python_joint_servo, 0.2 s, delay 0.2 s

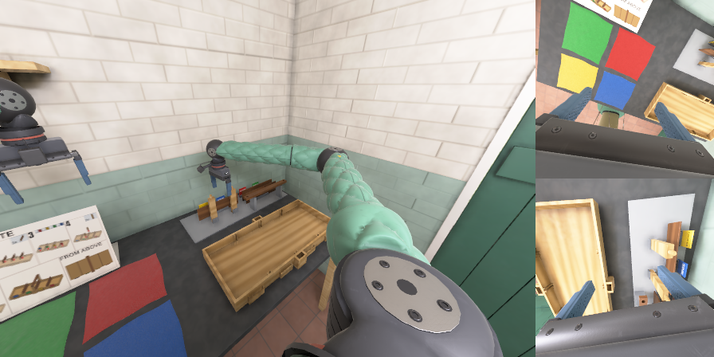R joints 86 65 -86 94 88 -91 -62, 800 -521 281, 0 0 -100, 100 0 0, 110. L joints 107 23 -90 90 -75 97 -112, 797 -29 508, 0 0 -100, 0 -100 0, 110. Torso joints 776. Base. Head -50 27. Camera 126 -77 744, 57 -68 -46, -77 -64 1
right.servo_j([1.509, 1.141, -1.498, 1.633, 1.540, -1.583, -1.075])
right.gripper.move(0.110)
left.servo_j([1.869, 0.403, -1.570, 1.567, -1.303, 1.684, -1.962])
left.gripper.move(0.110)
torso.move(0.776)
base.move(0.000, 0.000, 0.000)
head.move(-0.872, 0.468)

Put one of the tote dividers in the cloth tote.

right.servo_j([1.510, 1.141, -1.498, 1.635, 1.539, -1.584, -1.073])
left.servo_j([1.869, 0.406, -1.569, 1.569, -1.303, 1.684, -1.962])
base.move(0.034, -0.090, -0.057)
